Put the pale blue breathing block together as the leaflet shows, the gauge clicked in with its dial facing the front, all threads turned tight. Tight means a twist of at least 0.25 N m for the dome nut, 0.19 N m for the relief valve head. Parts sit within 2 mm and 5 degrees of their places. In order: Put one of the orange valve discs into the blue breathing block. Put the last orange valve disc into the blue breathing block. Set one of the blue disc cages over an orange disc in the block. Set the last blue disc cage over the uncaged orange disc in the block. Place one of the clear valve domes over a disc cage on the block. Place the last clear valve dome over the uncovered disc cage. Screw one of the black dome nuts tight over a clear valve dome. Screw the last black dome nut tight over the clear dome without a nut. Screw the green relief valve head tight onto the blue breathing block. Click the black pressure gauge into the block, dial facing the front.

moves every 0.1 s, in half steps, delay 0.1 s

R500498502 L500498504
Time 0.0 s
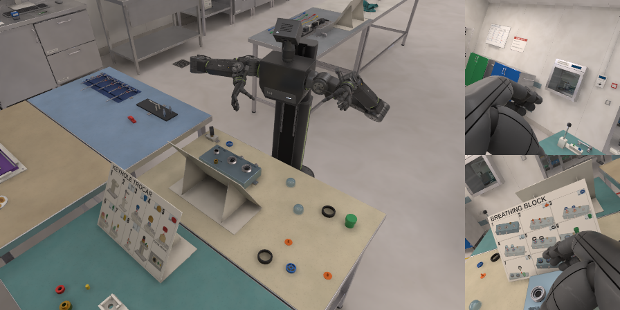C540 R518714598558545432421511440081t513490603i518589604m503590605r489590602l476588586e453705688 L604680541418531453464536586080t513510603i518411604m503411605r489410602l476412586e681729601

R500496502 L500496504
R500490502e500492500 L500490504e500490500
R500480504e500482500 L500480502e500480500
R500470504e500472500 L500470502e500470500
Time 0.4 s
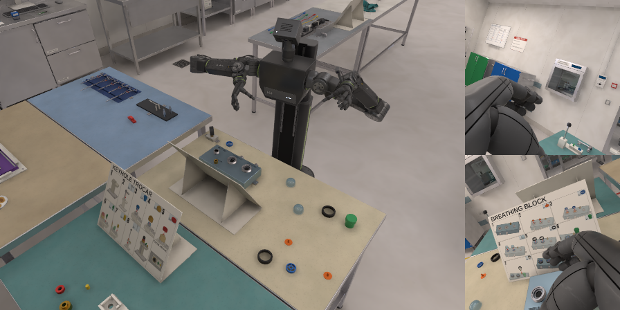C540 R518713598558545432421511440081t513490603i518589604m503590605r489590602l476588586e453705688 L604679541418531453464536586080t513510603i518411604m503411605r489410602l476412586e681728601

R500462504e500462500 L500460502e500460500
R498452502e500456500 L500450504e500452500
R498442502e500448500 L500442504e500442498
R500440502e500446500 L500440504e502440498
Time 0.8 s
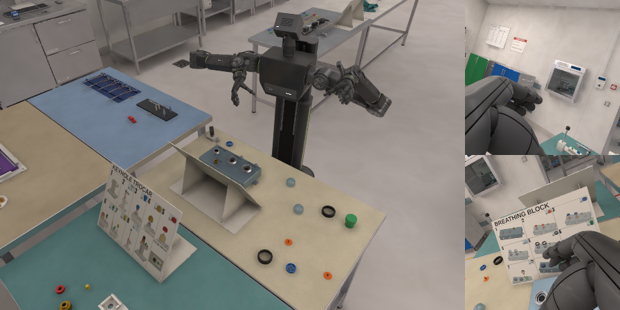C540 R518706598558545432421511440081t513490603i518589604m503590605r489590602l476588586e453698688 L604672541418531453464536586080t513510603i518411604m503411605r489410602l476412586e681722601

R500448504e500452500 L500448502e502448498
R500456502e500458500 L500454502e500454500
R500456502e500458500 L498456502e500456500
R500456502e500458500 L498456504e500456500
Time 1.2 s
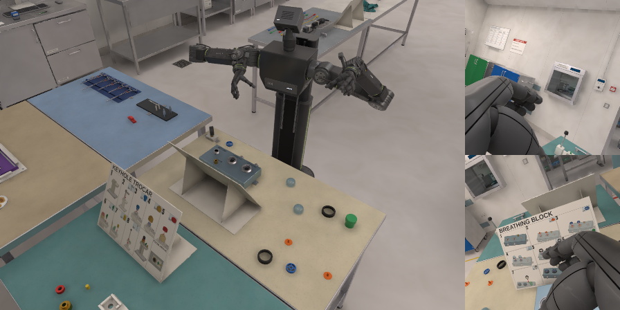C540 R518696598558545432421511440081t513490603i518589604m503590605r489590602l476588586e454689688 L604662541418531453464536586080t513510603i518411604m503411605r489410602l476412586e681712601

R500460504e500460500 L500458504e500460500
R500458504e500460500 L500458504e500460500
R500458504e500460500 L500456504e500458500
R500458502e500460500 L500458504e500460502
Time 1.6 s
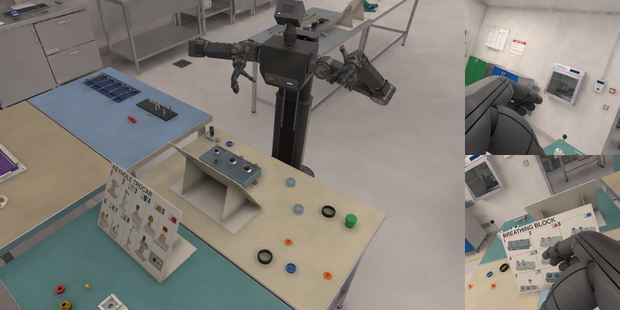C540 R518689598558545432421511440081t513490603i518589604m503590605r489590602l476588586e454682688 L604655541418531453464536586080t513510603i518411604m503411605r489410602l476412586e681705601

R500458502e500458500 L500456502e500458500
R500456502e500458500 L500456502e500456500
R500456504e500460500 L500456502e500456500
R498456504e500458500 L498456504e500456500
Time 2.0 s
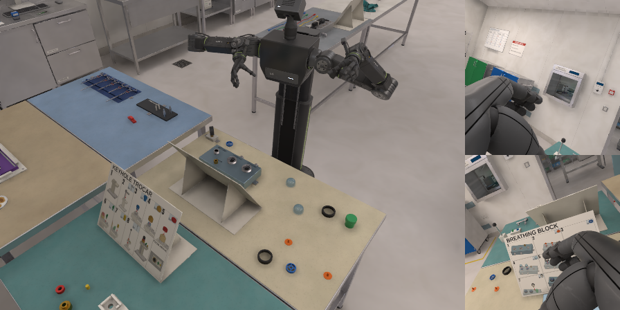C540 R518681598558545432421511440081t513490603i518589604m503590605r489590602l476588586e454674688 L604647541418531453464536586080t513510603i518411604m503411605r489410602l476412586e681697601

R500452504e500454500 L498452504e500452500
R500454502e500454500 L500454504e500454500
R500458502e500460500 L500458504e500458500
R500462502e500464500 L500462504e500462500
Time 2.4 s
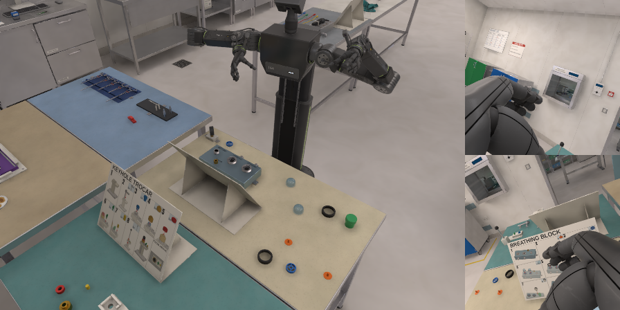C540 R518673598558545432421511440081t513490603i518589604m503590605r489590602l476588586e454666688 L604639541418531453464536586080t513510603i518411604m503411605r489410602l476412586e681689601

R500464504e500466500 L500462504e500462500
R498464504e500464500 L500462504e500464500
R498458504e500460500 L500458504e500458500
R500456504e500458500 L500456504e500456500
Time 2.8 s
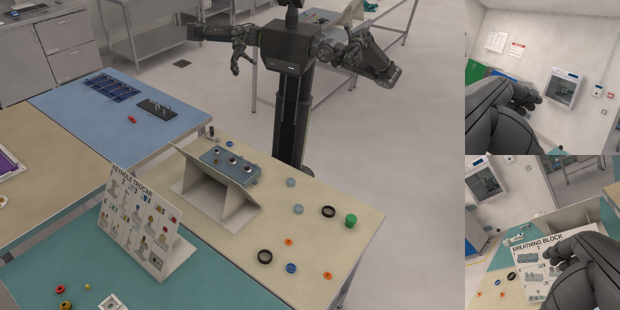C540 R518666598558545432421511440081t513490603i518589604m503590605r489590602l476588586e454659688 L604632541418531453464536586080t513510603i518411604m503411605r489410602l476412586e681682601

R500460504e500460498 L500460504e500460500
R500458502e500458498 L500456502e500456500
R500452502e500454500 L498452502e500452500
R500452502e500454500 L498452502e500452500
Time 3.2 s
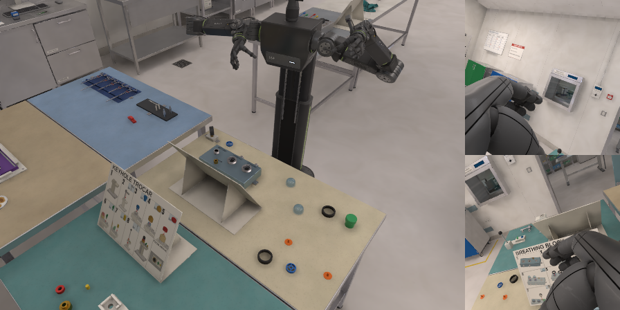C540 R518659598558545432421511440081t513490603i518589604m503590605r489590602l476588586e454652688 L604625541418531453464536586080t513510603i518411604m503411605r489410602l476412586e681675601

R500452504e500454500 L500452504e500454500
R500454504e500456500 L500454504e500454500
R500456504e500458500 L500456504e500456500
R498460504e500460500 L500458504e500460500
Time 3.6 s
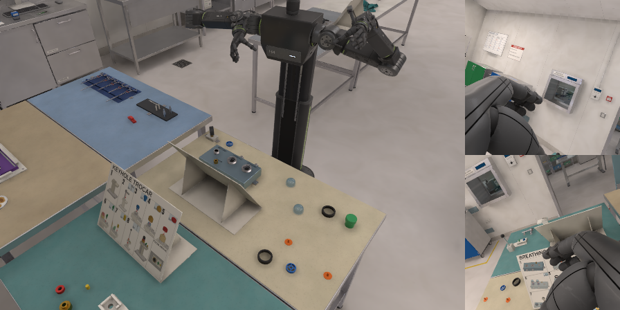C540 R518650598558545432421511440081t513490603i518589604m503590605r489590602l476588586e454643688 L604616541418531453464536586080t513510603i518411604m503411605r489410602l476412586e681666601

R498464502e498460500 L500464504e498464502
R500472502e498468500 L500472504e498472502
R500484504e500478500 L500482504
R500492504e500492500
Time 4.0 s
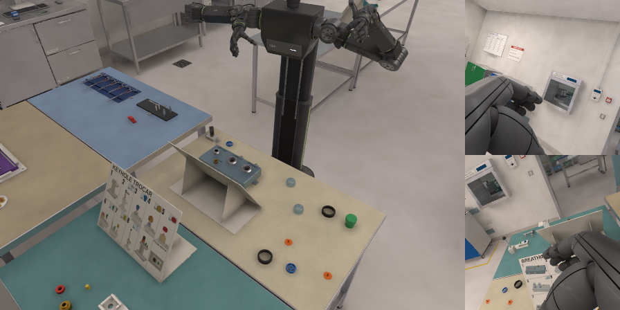C540 R518645598558545432421511440081t513490603i518589604m503590605r489590602l476588586e453636688 L604611541418531453464536586080t513510603i518411604m503411605r489410602l476412586e681660601

hold
hold
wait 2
B503504497
B508511492
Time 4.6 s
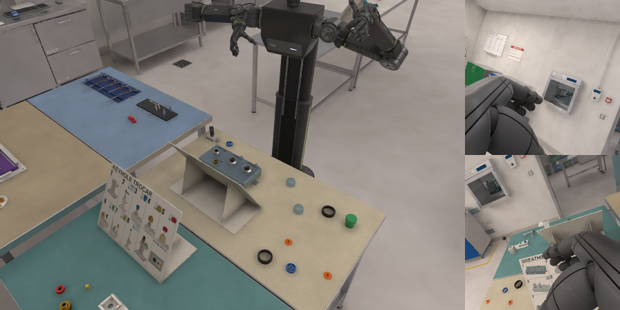C540 R518644598558545432421511440081t513490603i518589604m503590605r489590602l476588586e453635688 L604610541418531453464536586080t513510603i518411604m503411605r489410602l476412586e681659601

B515519485
B521527479
B527534474
B531540469
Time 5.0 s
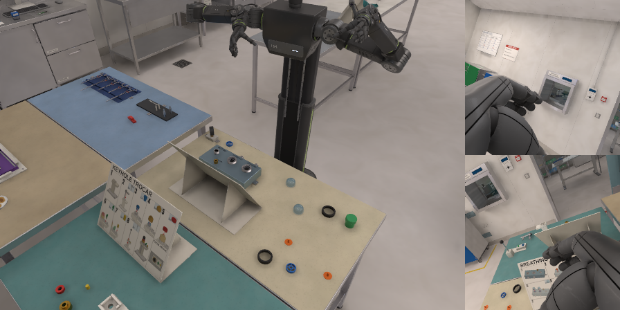C540 R517644593555545430418511443081t513490603i518589604m503590605r489590602l476588586e457635684 L600609533416531456468536587080t513510603i518411604m503411605r489410602l476412586e681659588

B535545465
B539549462
B541551461
B542552460
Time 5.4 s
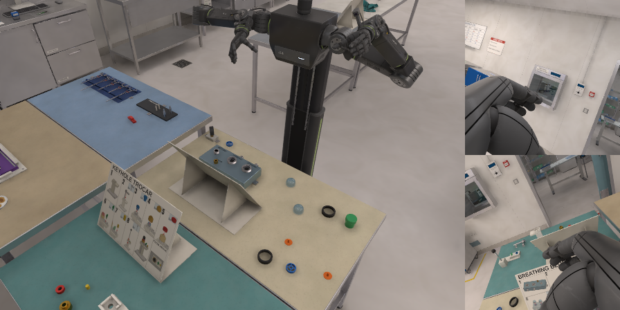C540 R516644576547545425413511452081t513490603i518589604m503590605r489590602l476588586e466635674 L593610507412531465477536590080t513510603i518411604m503411605r489410602l476412586e679659555

B542551459
B541550460
B538548463
B535544466
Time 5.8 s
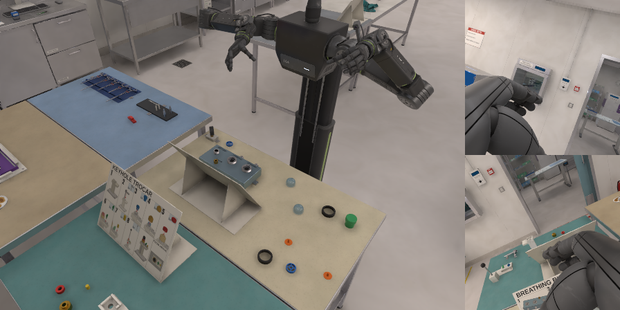C540 R512644557538546419408511463081t513490603i518589604m503590605r489590602l476588586e474635661 L580610479408531476488536593080t513510603i518411604m503411605r489410602l476412586e671659517

B530538470
B525532475
B520526480
B514518486
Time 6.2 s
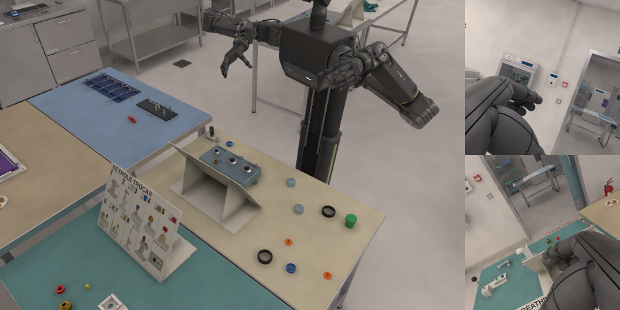C540 R508644543530546416405511472081t513490603i518589604m503590605r489590602l476588586e480635652 L568610459406531485497536593080t513510603i518411604m503411605r489410602l476412586e662659489

B507509493
hold
hold
hold
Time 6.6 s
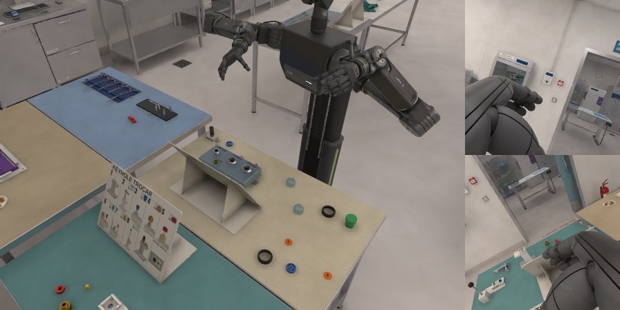C540 R506644539528546415404511475081t513490603i518589604m503590605r489590602l476588586e481635649 L564610454406531488500536593080t513510603i518411604m503411605r489410602l476412586e659659481

L500500500
hold
hold
hold
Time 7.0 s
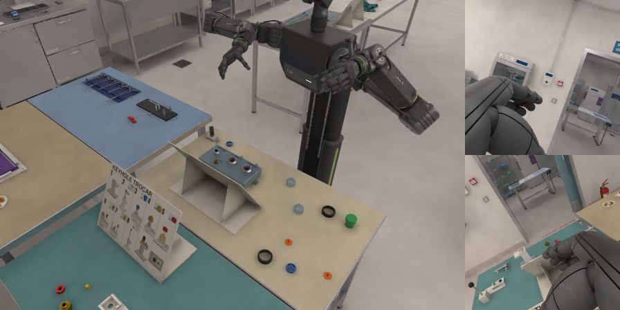C540 R506644540528545415404511474081t513490603i518589604m503590605r489590602l476588586e481635648 L564610455406531487499536593080t513510603i518411604m503411605r489410602l476412586e659659481

hold
hold
hold
hold
